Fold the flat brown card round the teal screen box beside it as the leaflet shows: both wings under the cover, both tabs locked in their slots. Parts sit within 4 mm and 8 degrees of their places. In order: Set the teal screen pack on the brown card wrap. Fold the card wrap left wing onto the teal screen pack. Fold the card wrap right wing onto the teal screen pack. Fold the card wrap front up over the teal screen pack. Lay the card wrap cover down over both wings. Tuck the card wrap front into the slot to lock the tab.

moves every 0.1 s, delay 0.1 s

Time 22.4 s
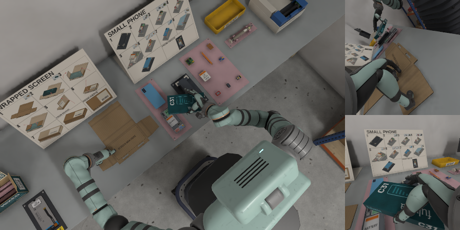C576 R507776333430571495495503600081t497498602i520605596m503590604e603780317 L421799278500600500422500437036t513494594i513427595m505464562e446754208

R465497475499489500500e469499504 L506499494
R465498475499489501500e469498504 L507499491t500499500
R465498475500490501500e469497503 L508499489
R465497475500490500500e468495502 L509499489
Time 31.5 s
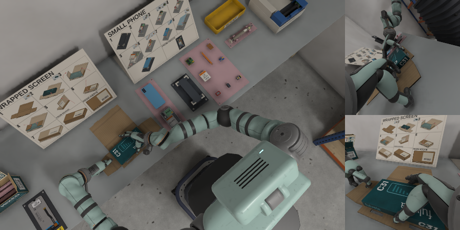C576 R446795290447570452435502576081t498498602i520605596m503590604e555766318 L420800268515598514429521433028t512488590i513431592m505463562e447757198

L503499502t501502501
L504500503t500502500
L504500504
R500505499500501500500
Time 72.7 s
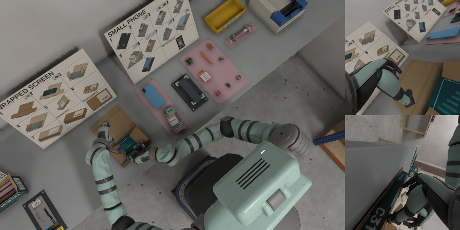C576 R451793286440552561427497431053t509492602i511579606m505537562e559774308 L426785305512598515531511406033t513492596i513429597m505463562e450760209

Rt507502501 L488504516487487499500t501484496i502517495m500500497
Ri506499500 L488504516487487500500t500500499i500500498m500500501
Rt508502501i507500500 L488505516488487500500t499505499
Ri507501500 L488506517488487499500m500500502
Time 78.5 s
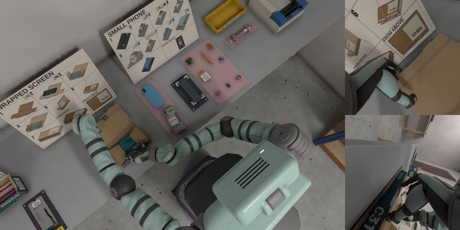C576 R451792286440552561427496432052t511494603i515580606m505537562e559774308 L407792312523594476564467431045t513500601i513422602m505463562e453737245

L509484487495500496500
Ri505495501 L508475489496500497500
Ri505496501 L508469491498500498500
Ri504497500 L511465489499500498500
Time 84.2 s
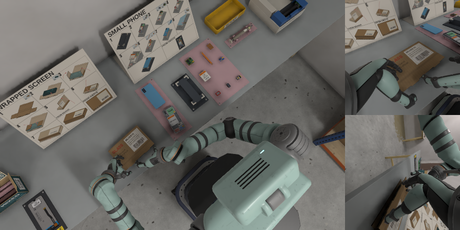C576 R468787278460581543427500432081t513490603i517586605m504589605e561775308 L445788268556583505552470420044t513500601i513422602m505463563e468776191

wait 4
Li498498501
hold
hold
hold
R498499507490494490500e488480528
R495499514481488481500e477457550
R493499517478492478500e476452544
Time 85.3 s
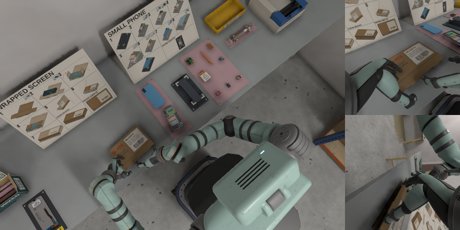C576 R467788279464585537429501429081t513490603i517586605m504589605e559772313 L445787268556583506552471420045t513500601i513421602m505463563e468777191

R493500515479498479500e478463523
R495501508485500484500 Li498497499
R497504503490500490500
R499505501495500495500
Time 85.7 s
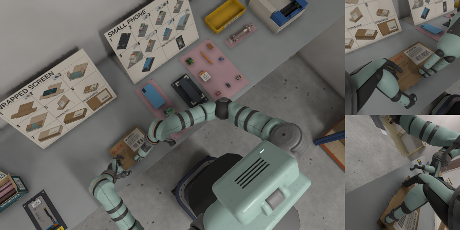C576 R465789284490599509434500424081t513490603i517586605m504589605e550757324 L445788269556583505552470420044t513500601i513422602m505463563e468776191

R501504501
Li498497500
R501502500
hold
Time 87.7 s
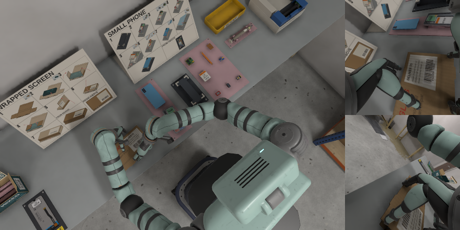C576 R465791284493600504435498424081t513489603i517586605m504590605e550757323 L442789296520591464505462408061t513511603i513411604m505463563e458762226

R500511500 L504502494503500500500
R500512501 L502500496
R500513501 L501500498
R501512500t501502501 L501500498500500500500
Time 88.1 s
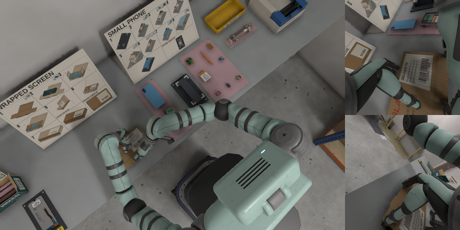C576 R465793284492600503435497424081t512488603i517587605m503591605e550758323 L444791295519592467505465406062t513511603i512409603m505463563e460765223

R502510499m499497501 L501499499i501503501
R502508499t501503501
R502506500m498495501 L501499499
R500502502 L501499498i502504502
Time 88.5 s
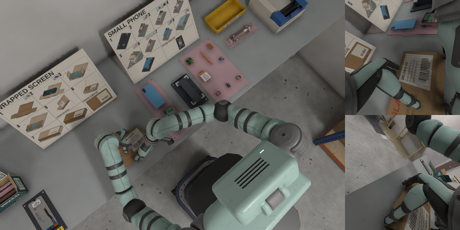C576 R465796283493600504435499424081t514488603i517587605m504592605e550759322 L444791294519593467506466406062t513511603i512409603m505463563e460766223

R498500504t499504501m498496501 L502499498
R497499506m498495501 L502499498i502506502
R496499507t497504501 Li502508503
R496498507t495504501m496494501 L502500498
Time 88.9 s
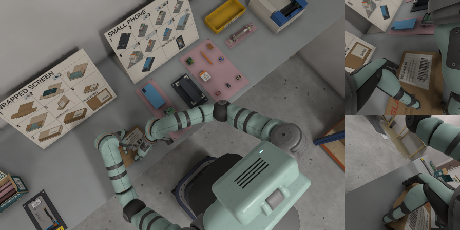C576 R464796284495600504435500424081t517489603i517587605m505592605e550758322 L444791294519593468506466406063t513511603i512406602m505463563e460766222

R496498507t493504500 L503500497501501500500i502511504
R496498507t492504500m495493501 L504500496503501500500i503514505
R496498506t490503500 L503501495505501500500i504516506
R497499505 L503502495505501500500i505518507
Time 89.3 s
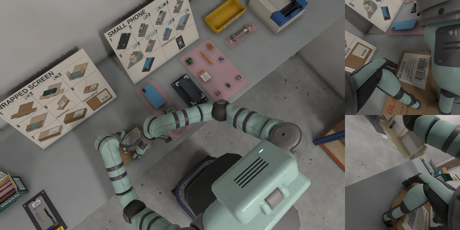C576 R463796286495600504435500424081t519491603i517587605m506591605e548757322 L444791294519593470506468405065t513511603i510404600m505463563e460767221

Rt488503500m495494501 L503503495505501500500i505519507
R500499503t487503499m494494500 L503503497504501500500i505520507e508508496
R501500502t487504499 L502502498503502500500i506521507
R502500501t488504499m494495500 L502501499502502500500i506519506
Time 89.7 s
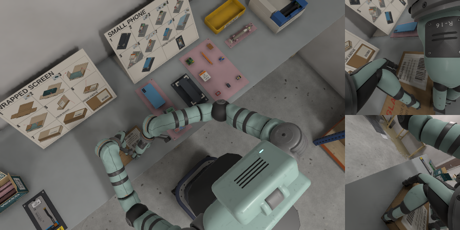C576 R462795286495600504435500424081t516492603i517588605m505590605e548757322 L444792293519596478507476403063t513511603i511407602m505463563e463770218

R502499500t488504499 L502500500i506518505
hold
Rt489504499
Rt490504499m497495501 L503500498i504513503
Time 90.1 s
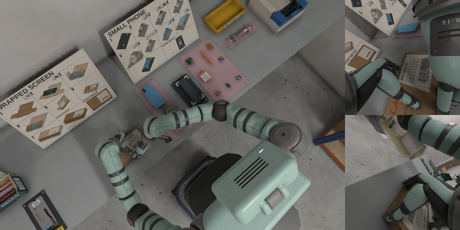C576 R463796286495600504435500424081t513492603i517588605m502589605e549757322 L443792294518596480507479403060t513511603i513414605m505463563e463770218

hold
Rm498495501 Li504512502
R501499501t491504500 Li504511502
L503500499
R501498501t492504500m499495501 Li504510502
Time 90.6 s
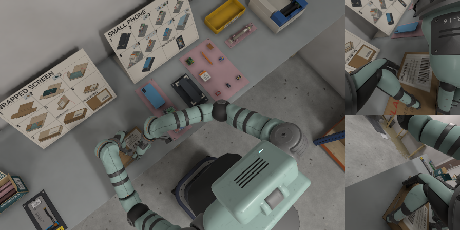C576 R463796286495600504434500425081t511492603i517588605m502589605e549758322 L443792294518596480507478403059t513511603i513415605m505463563e463770218

Rt493504500m499496501
Rm499497501 Li504511502
R500499502t494504500
Rm499498501
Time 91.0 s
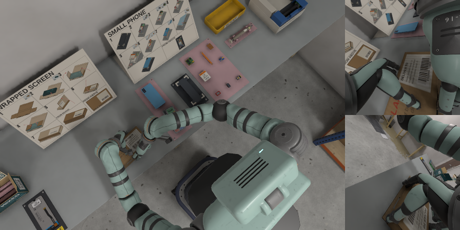C576 R463796286494600504434500425081t511492603i517588605m502588606e549758322 L443792294518596480507478403059t513511603i514415605m505463563e463770218

R501499501m499498500
R502498499m499498500 L502499499i503510502
Rt494503500m500498500
R501499501
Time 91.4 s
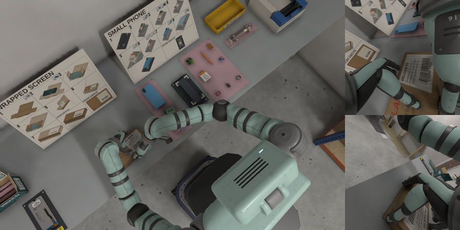C576 R464796285494600504434500425081t512492603i517588605m503589606e549758322 L443793294518596480507478403058t513511603i514417605m505463563e463770218

Rt495503499 Li502509502
Rt495503500
Li501509502
Rt495503500m499498500
R501499501m499499500
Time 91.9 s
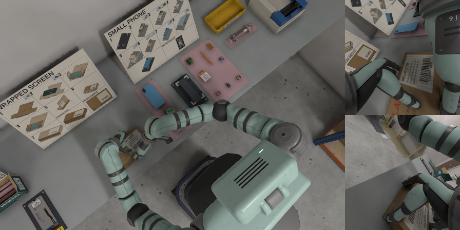C576 R464796285495600504434500425081t512492603i517588605m504589606e549758322 L443793294518596480506478403058t513511603i514418606m505463563e463770218

Rt496503500m498499500 L502499499501501500500
L502500499502501500500
Rt496502500 L502500499503501500500i501507501
L502500498503500500500
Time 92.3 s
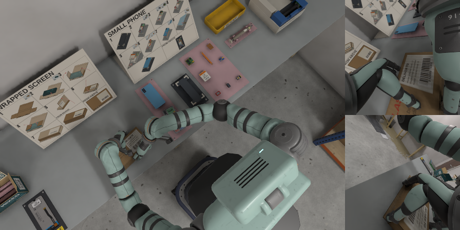C576 R464796285495600504434500424081t512493603i517588605m504590605e549758322 L443793294518597482506481402057t513511603i514419606m505463563e464771218

R501498500t497502500 L502501498503500500500
hold
Rm498498500 L502501498502501500500t500498501
Lt500497501
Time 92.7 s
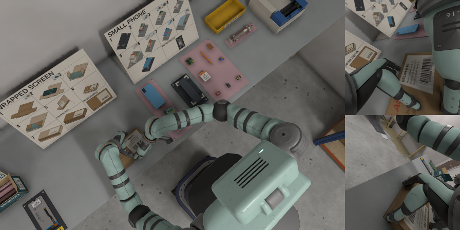C576 R464796285495600504435500424081t512493603i517588605m504590605e549758322 L443793294518597485506484401058t513513602i513420606m505463563e465772216

hold
Rt497501500 Lt499496501
Rt498501500 Lt499495501
R502497499 L500500501499500500500
R505496496 L497499505496500499500
R508487493t499500500 L495494509492500499500t499495501
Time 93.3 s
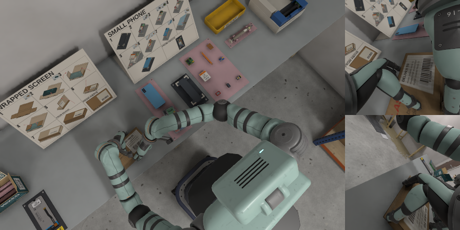C576 R464796285494600504435500424081t512494603i517588605m503589605e550758322 L443793294518597484506483402057t513512602i514421606m505463563e464771217

R511475494t501496500m501501500 L494489511489500500500i500501500
R519469504504500505500t502496500 L492481505492500500500t499500500i499490498
R529469516509500510500t502496500 L491473496t500502500i498487498
R533472522511500511500 L485471484499500500500t500503500i498488498
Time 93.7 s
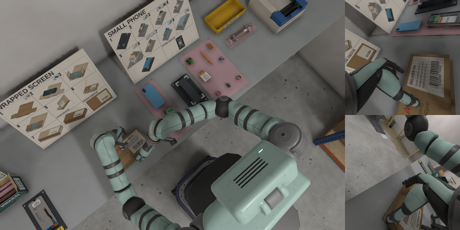C576 R471785285489599509434500425081t512491603i517588605m503589605e556756330 L439787297520594471505469405054t512508603i514420606m505463563e457762224

R531476523510500511500e533501521 L477472473498500500500
R524482519508500509500 L474476470497500500500
R517487514506500506500 L475480472497500500500i500499500e485487487
R510493508504500503500 L480484477e489489491
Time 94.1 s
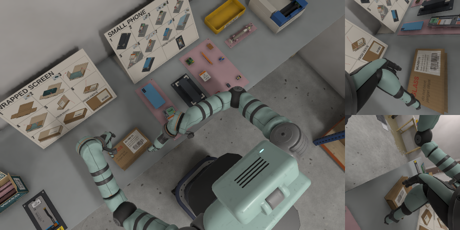C576 R481776294475594521434499425081t513489603i517588605m503589605e566757337 L430777287520593469506467406060t512511603i513413604m505463563e451757219

R504497503 L486488483498500500500e492491493
L493492490
hold
hold
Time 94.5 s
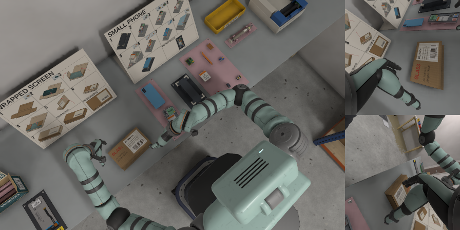C576 R483775296472593525434500425081t513489603i517588605m503589605e569756338 L423773279520592466506465407061t512511603i513411604m505463563e447754215

hold
hold
hold
L502498500
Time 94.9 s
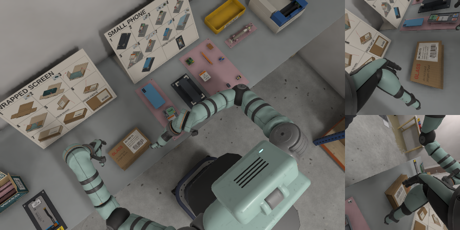C576 R483775296472593525434500425081t513489603i517588605m503589605e569756338 L423773280520592466506464407061t512511603i513411604m505463563e447754215

hold
hold
hold
hold
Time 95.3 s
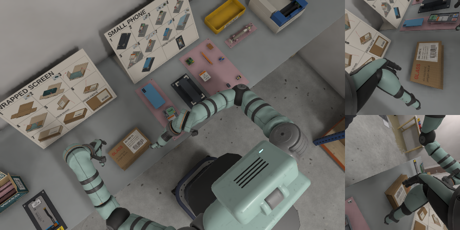C576 R483775296472593525434500425081t513489603i517588605m503589605e569756338 L424772280520592466506464407061t512511603i513411604m505463563e447754215

hold
hold
hold
hold
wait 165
done
